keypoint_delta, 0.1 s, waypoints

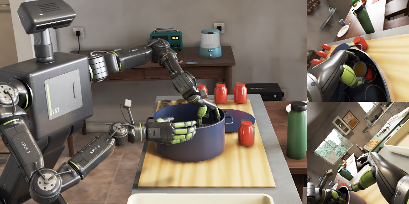R 66 600 1506, 70 7 71, 71 -5 -70, 86, tips 15 -4 125, 21 98 125, 4 98 125, -13 98 121, -28 98 106. L 179 714 1734, 0 100 -3, -83 -2 -55, 50, tips 15 -15 124, 24 -80 125, 6 -79 125, -10 -43 56, -22 -42 51. Base. Camera 1634, -2 33 94, 100 5 0

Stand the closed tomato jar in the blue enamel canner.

R500500501t500499500i500501500m500500500r500500500l500500500 L501501501507499506487500492t500501500i500499500m500499500r500501500l501500500 B500500500
